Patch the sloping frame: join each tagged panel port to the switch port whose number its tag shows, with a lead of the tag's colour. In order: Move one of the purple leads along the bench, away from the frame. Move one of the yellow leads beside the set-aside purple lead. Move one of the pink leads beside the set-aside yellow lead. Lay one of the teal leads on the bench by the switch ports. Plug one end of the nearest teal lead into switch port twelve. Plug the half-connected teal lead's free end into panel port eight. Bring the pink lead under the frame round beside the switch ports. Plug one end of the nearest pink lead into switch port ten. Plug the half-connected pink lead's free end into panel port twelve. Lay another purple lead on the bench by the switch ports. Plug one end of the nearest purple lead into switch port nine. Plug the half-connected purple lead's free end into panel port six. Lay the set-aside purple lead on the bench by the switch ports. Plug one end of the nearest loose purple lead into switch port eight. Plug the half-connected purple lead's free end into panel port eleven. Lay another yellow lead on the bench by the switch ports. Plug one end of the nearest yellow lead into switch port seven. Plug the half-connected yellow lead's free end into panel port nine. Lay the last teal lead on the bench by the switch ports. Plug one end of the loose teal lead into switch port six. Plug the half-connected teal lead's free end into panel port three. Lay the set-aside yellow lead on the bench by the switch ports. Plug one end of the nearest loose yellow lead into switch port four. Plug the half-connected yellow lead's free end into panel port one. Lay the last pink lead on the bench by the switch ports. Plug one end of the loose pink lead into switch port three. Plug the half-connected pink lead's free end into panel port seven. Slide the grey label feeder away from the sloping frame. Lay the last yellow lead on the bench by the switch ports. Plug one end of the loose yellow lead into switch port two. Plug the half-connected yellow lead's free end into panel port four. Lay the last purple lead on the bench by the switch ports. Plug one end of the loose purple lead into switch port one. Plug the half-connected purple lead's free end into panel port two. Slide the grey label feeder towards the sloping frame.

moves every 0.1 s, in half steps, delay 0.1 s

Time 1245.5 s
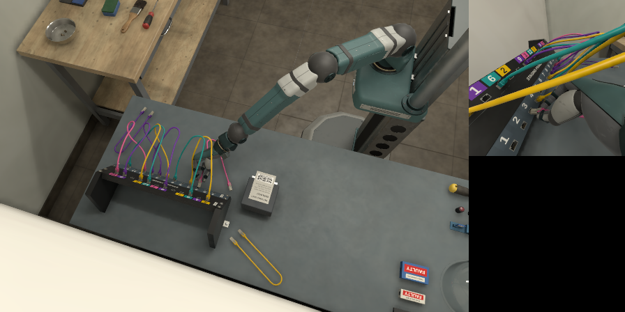C568 R454794345481567429406507532001t514534625i516557627m507545564e562718412

hold
hold
R500500500
hold
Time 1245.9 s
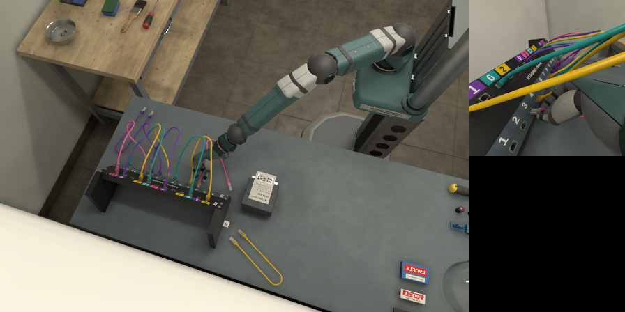C568 R454795345481567429406507532001t514534625i516557627m507545564e562719412

hold
hold
R498498501499502498500
R498498501498502496500
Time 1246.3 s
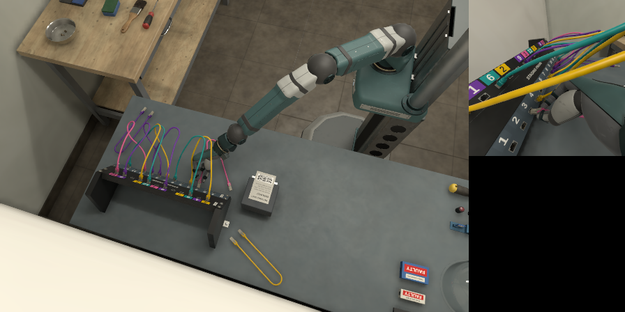C568 R454795345481567429406507532001t514534625i516557627m507545564e562720412

R500498500
hold
R501498502
R501498502
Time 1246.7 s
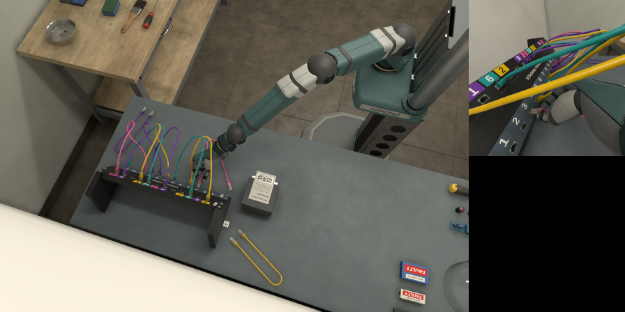C568 R454795345481567428406509533001t514534625i516557627m507545564e562720412

hold
hold
R500500500
R499502498
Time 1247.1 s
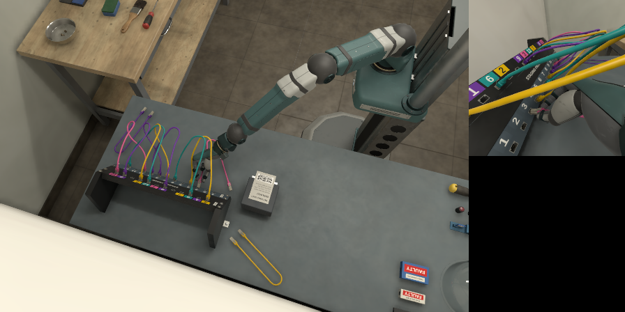C568 R454795345481567428406509533001t514534625i516557627m507545564e562719412

hold
R499502498
hold
hold
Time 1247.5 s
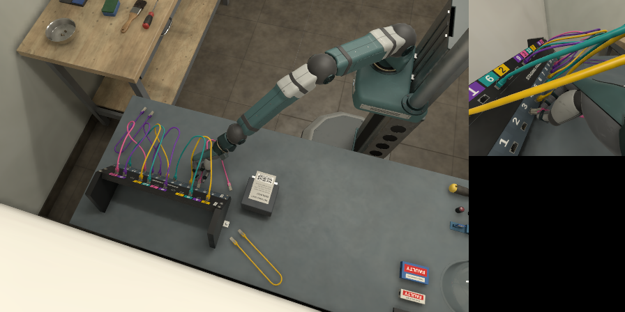C568 R454795345481567428406509533001t514534625i516557627m507545564e561720412

hold
hold
R499502498
hold
hold
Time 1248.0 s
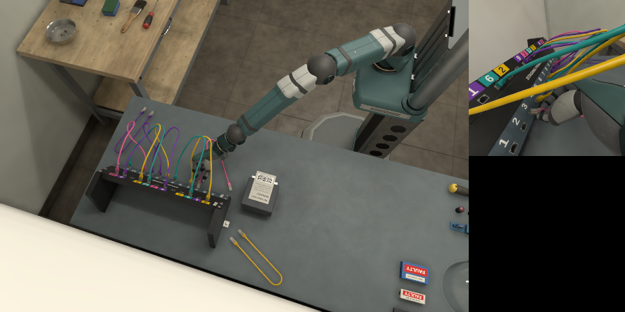C568 R453795345481567428406509533001t514534625i516557627m507545564e561720412

hold
hold
hold
hold
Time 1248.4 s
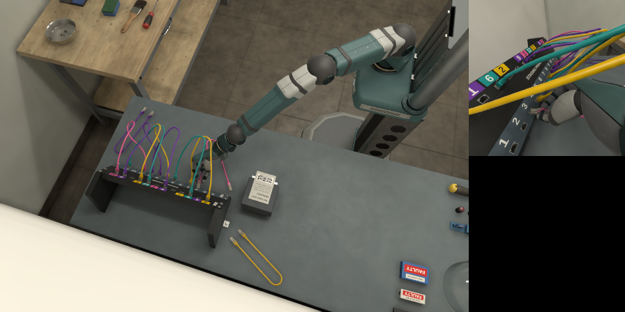C568 R453795345481567428406509533001t514534625i516557627m507545564e561721412

R499500498505498497500
R498498496509496496500
R496498497511494495500
R496498497510494493500
